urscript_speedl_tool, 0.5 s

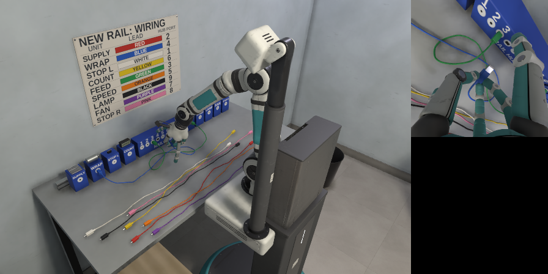R -156 875 1201, -33 90 28, 79 10 61, 11, tips 0 -14 147, 89 -29 145, 9 11 147, -7 11 146, -89 -29 145. Base. Camera 969, 0 57 82, 100 -1 0

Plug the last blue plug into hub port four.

speedl(in_tool([0.076, 0.022, 0.097, 0.02, 0.04, -0.11]), a=5)
rq_move(255)
set_thumb([0.000, 0.000, 0.000])
set_index([0.000, 0.000, 0.000])
set_middle([0.000, 0.000, 0.000])
set_ring([0.000, 0.000, 0.000])
set_little([0.000, 0.000, 0.000])
set_base([0.000, 0.000, 0.000])
